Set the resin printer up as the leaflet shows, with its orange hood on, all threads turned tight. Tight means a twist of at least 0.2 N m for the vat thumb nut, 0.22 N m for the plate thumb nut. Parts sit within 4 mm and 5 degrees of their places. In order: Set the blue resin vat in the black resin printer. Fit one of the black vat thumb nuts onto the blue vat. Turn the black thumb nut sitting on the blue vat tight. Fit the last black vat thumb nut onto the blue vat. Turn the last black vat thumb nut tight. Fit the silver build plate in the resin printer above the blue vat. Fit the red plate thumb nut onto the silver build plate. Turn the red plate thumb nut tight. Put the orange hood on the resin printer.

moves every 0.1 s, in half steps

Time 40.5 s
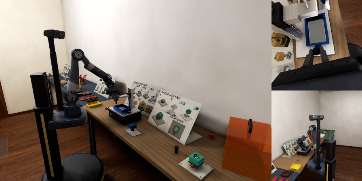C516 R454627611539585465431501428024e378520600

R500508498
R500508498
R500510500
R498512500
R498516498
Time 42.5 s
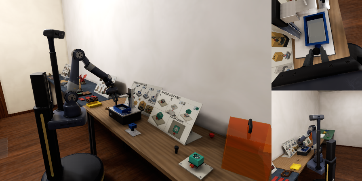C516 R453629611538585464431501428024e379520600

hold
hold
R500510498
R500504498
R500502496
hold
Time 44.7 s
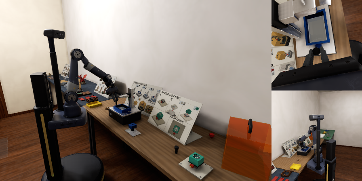C516 R454629611538588471431506428024e377519598

R500508498
R500508500
R500510500
R500508498
R500504498
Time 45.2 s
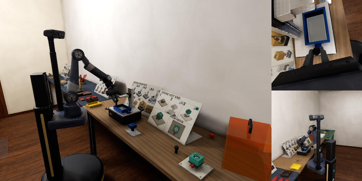C516 R454631611538588471431506428024e378520599

hold
hold
R500502498500500500510
hold
hold
hold
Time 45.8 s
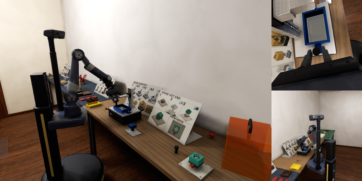C516 R454631611538588471431506428034e378520599

R500500498505500508500
R500500500517500521500
R500500500524500530500
R498500500528500534500
R498500500528500536500
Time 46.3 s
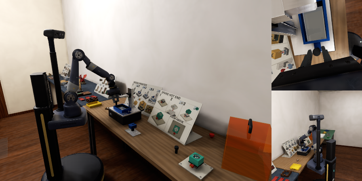C516 R454631611519597486430503429034e381520596

R500500502528498536500
R500498502518476527500
R498500500507434512500
R498500500502406502500
R498500500500396500500
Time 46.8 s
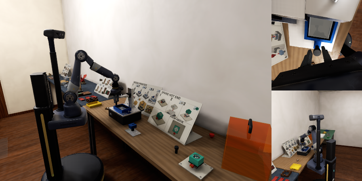C516 R453631612500600500465500406034e387522595

R500500498500418500466
R500500498500462500500
hold
hold
hold
hold
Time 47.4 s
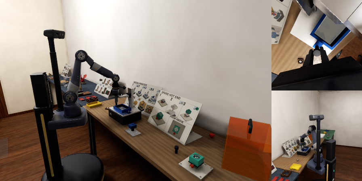C516 R454631612500600500502500400024e388522595

R498498498500526500500
R498498498500570500500
R498498500500598500500
R498498500500608500500
R500498500500610500500
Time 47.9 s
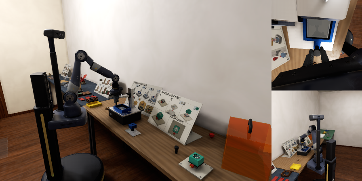C516 R453631611500600500440500420024e387522595

R500498502500610500500
R500498502500608500500
R502498502502608502500
R502498502502608502500
R502498502500610500500
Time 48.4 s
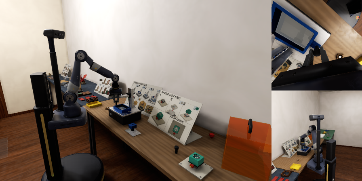C516 R453631611500600500401500511024e387522595

R504498502500612500500
R504498502502612500500
R506498502502610500500
R506498502502608500500
R506498502502608498500
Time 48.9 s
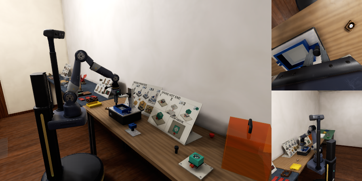C516 R452631611499600499461500592024e387522595

R508498501502608498500
R508498501500608498500
R508498499500612498500
R508498499500610498500
R506498496500608498500
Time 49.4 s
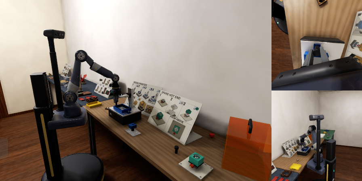C516 R453631612499600500560501580024e388522595

R506496496500610498500
R506496496498608498500
R506496494498610498500
R504496494498610500500
R504496494498610500500
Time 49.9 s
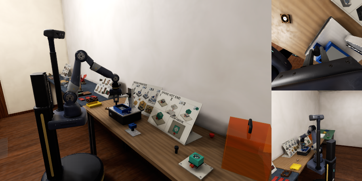C516 R453632612500600501599500489024e387522595

R502496494498610500500
R502496494500608500500
R500496494500608500500
R500496496500586502500
R500496496500542502500
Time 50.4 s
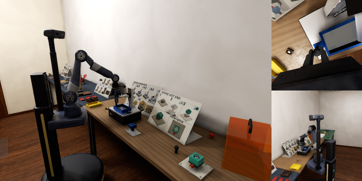C516 R453632612500600500547500412024e387522595

hold
hold
R500496496500500500510
hold
hold
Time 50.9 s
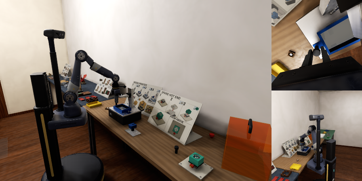C516 R454631611500600500542500409034e387522595

hold
R498500500500490500500
R498500500500450500500
R498500500500406500500
R500500500500386500500
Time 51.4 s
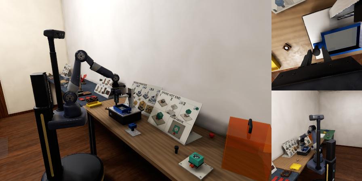C516 R453631611500600500572500431034e387522595

R500498498500382500500
R500498498500382498500
R498498500500382498500
R498500500500384500500
R500500498500382500500
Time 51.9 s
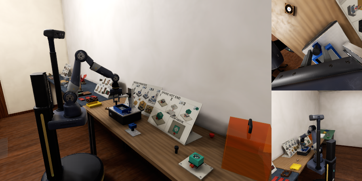C516 R453631612500600500594500534034e387522595

R500500498500380500500
R498498500500384500500
R498498500500384500500
R500500500500384500500
R500500498500380498500
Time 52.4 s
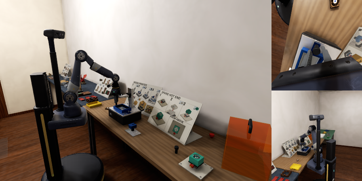C516 R453631612500600500508500600034e388522595

R500500498500384498500
R498498498500384500500
R498498500500382500500
R500500500500382500500
R500500498500384498500
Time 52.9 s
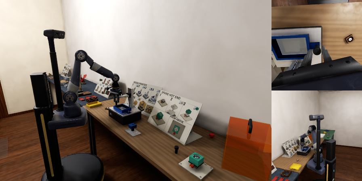C516 R453631612500600500415499552034e387522595

R500500498500382498500
R498498500498382500500
R498498500498382500500
R500500500500392498466
R500500498502432500500
